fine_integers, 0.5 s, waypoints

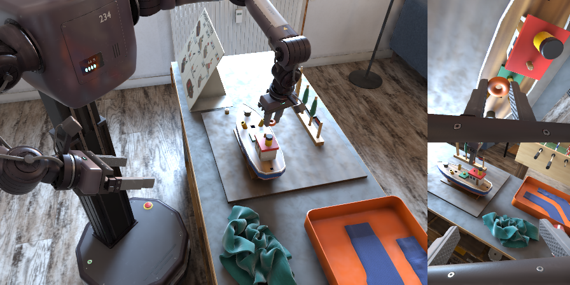R 407 -178 402, 34 79 -52, 94 -21 28, 110. L 455 359 190, -15 8 -99, -45 -89 0, 29. Base. Camera 827 -464 945, -43 58 -69, 81 59 -1
40685,-17760,40185,-17807,-16623,-12566,11000,45452,35889,18994,-30058,7103,2567,2912,0,0,0

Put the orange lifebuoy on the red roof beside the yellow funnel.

40688,-17825,40193,-17804,-16623,-12578,11000,46154,30950,19543,-30085,7241,2606,0,2,-8,2
